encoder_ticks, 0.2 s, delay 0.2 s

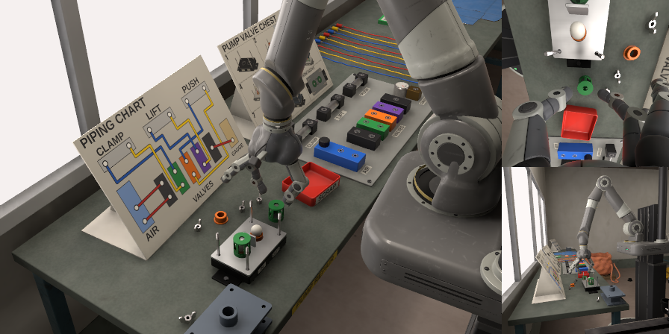R joints 9 29 -5 133 3 21 -21, 432 -90 869, 0 0 -100, 100 -9 0, 45, tips 0 -35 176, 30 116 164, 0 33 179, -30 116 164. Torso joints 802. Camera 7 796 1671, 39 -70 -60, -88 -48 0
2148,2377,1989,3561,2080,2287,1809,45,0,-35,176,30,116,164,0,33,179,-30,116,164,802

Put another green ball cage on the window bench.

1979,2284,1962,3585,2039,2372,1947,46,0,-36,176,30,124,157,0,34,178,-30,124,158,801
